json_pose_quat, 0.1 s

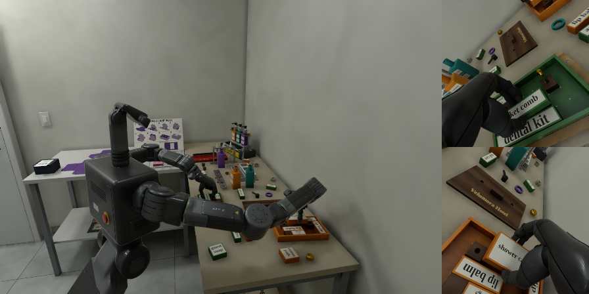R 597 -445 62, 0 0 -100, 67 74 0, 53, tips 15 13 124, 24 81 125, 6 81 125, -10 42 56, -22 41 51. L 427 -34 64, 0 0 -100, -81 58 0, 24, tips 15 -24 124, 24 -63 125, 6 -62 126, -10 -42 56, -22 -42 51. Base. Camera -330 -857 719, 68 66 -32, 69 -72 0
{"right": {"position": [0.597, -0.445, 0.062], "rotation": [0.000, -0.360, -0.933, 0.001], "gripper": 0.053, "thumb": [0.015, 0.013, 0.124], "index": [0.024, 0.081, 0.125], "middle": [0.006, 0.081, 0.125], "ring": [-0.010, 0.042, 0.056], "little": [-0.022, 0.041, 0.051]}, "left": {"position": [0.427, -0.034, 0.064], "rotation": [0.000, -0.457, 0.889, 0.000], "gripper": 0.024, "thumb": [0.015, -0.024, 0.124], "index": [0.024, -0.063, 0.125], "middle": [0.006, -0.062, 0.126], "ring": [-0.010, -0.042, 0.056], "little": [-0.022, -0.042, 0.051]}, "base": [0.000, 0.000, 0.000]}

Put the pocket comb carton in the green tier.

{"right": {"position": [0.596, -0.445, 0.062], "gripper": 0.039, "thumb": [0.016, 0.024, 0.123], "index": [0.023, 0.076, 0.125], "middle": [0.006, 0.075, 0.124], "little": [-0.021, 0.041, 0.052]}, "left": {"gripper": 0.009, "thumb": [0.016, -0.037, 0.122], "index": [0.022, -0.058, 0.124], "middle": [0.006, -0.055, 0.123], "ring": [-0.011, -0.042, 0.056]}}
